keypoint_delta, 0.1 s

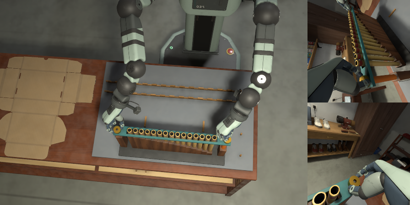R -213 1410 395, 17 91 -37, -91 0 -42, 12, tips 13 23 104, 13 56 105, 6 38 53, -8 36 47. L 201 1407 357, 17 91 -37, 91 0 42, 5, tips 19 -27 103, 13 -53 104, 6 -37 56, -8 -34 50. Base. Camera 1664, -5 94 33, 100 5 0

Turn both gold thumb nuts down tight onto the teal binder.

R501500500488500495509500505t502513496i502486496m500500500r500500500 L521508516460485454466485474t496486496i502514496m500500498r500499498 B500500500
